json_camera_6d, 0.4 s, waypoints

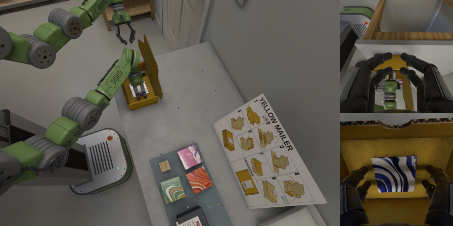R -177 -142 989, -2 37 93, -34 -88 34, 121, tips 18 -67 146, 18 70 146, -18 67 146, -18 -68 146. L -236 -408 990, 17 81 57, 94 -30 15, 16, tips 18 16 146, 18 -16 146, -18 -16 147, -18 16 147. Base. Camera 885, 3 -37 -93
{"right": {"position": [-0.177, -0.142, 0.989], "rotation": [-0.941, 0.307, -0.145, -0.339, -0.876, 0.343], "gripper": 0.121, "thumb": [0.018, -0.067, 0.146], "index": [0.018, 0.070, 0.146], "middle": [-0.018, 0.067, 0.146], "ring": [-0.018, -0.068, 0.146]}, "left": {"position": [-0.236, -0.408, 0.990], "rotation": [-0.292, -0.506, 0.812, 0.941, -0.305, 0.148], "gripper": 0.016, "thumb": [0.018, 0.016, 0.146], "index": [0.018, -0.016, 0.146], "middle": [-0.018, -0.016, 0.147], "ring": [-0.018, 0.016, 0.147]}, "base": [0.000, 0.000, 0.000]}

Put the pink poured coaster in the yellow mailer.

{"right": {"position": [-0.176, -0.158, 0.947], "rotation": [-0.941, 0.307, -0.146, -0.339, -0.876, 0.344], "gripper": 0.088, "thumb": [0.018, -0.052, 0.149], "index": [0.018, 0.047, 0.150], "middle": [-0.018, 0.045, 0.149], "ring": [-0.018, -0.047, 0.150]}, "left": {"position": [-0.237, -0.408, 0.990], "rotation": [-0.292, -0.507, 0.811, 0.941, -0.305, 0.148], "gripper": 0.016, "thumb": [0.019, 0.015, 0.146], "index": [0.018, -0.015, 0.146], "middle": [-0.018, -0.016, 0.147], "ring": [-0.018, 0.017, 0.146]}, "base": [0.000, 0.000, 0.000]}
